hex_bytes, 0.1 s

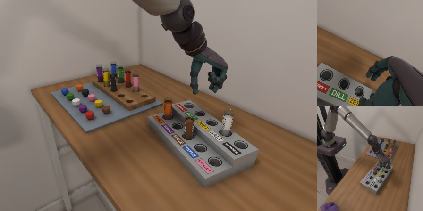R 139 272 603, 0 100 0, 91 0 40, 44, tips 15 17 124, 24 76 126, 6 77 125, -10 41 65, -22 39 59. Base. Camera 435, 1 48 88, 100 -2 0

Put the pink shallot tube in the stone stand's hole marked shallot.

9247AD7F58008017E189B8008008008008008008008008008007F780C800800800800800800
